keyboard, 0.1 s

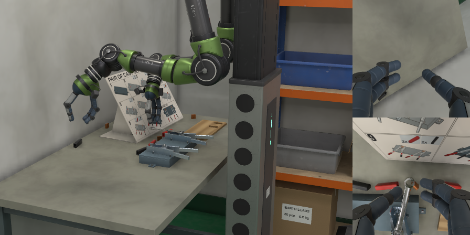R -98 657 2238, 0 99 -10, 34 10 94, 28, tips 0 -23 145, 12 22 146, -12 22 147. L -329 528 1818, -25 97 5, -86 -20 -47, 34, tips 0 26 146, 12 -25 147, -12 -25 147. Base. Camera 1549, 0 28 96, 100 0 0

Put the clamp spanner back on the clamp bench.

R> f1 s1
